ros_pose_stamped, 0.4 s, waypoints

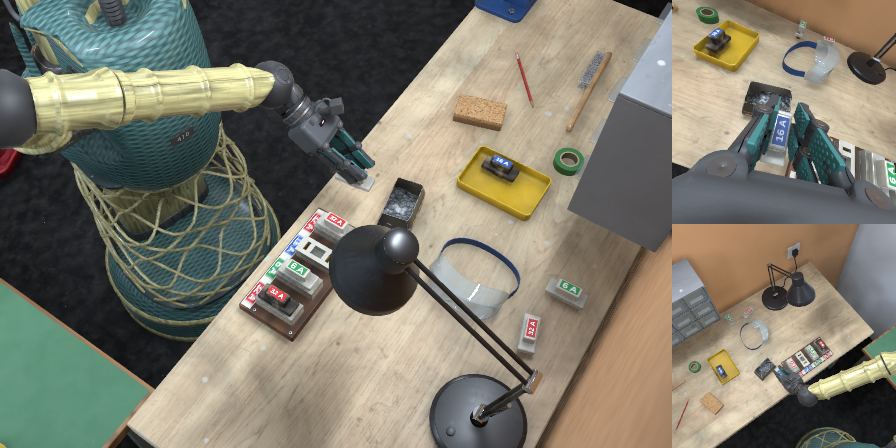R 611 161 1021, 71 28 -64, 37 -93 0, 21. Camera 1232 -403 2148, -41 34 -85, 66 75 -3
pose: {position: {x: 0.6113, y: 0.1606, z: 1.0208}, orientation: {x: -0.891, y: -0.169, z: -0.414, w: 0.077}}
gripper: {position: 0.0212}

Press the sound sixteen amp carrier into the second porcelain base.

pose: {position: {x: 0.6563, y: 0.0327, z: 1.0257}, orientation: {x: -0.898, y: -0.121, z: -0.421, w: 0.052}}
gripper: {position: 0.0128}
